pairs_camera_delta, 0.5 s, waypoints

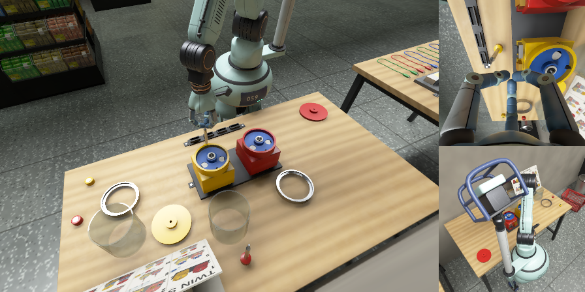R -49 -76 762, 3 66 75, -16 75 -65, 5, tips 0 -12 142, 8 5 141, -8 5 141. Base. Camera 718, -3 -65 -76

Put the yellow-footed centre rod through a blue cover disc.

position x=-8 y=-27 z=+36 rotation rx=-1.4 ry=-30.6 rz=-35.4 grip=+23 thumb thumb_x=+0 thumb_y=-9 thumb_z=+4 index index_x=+11 index_y=+7 index_z=+5 middle middle_x=-11 middle_y=+6 middle_z=+5 | base forward=+0 left=+0 turn_left=+0.0
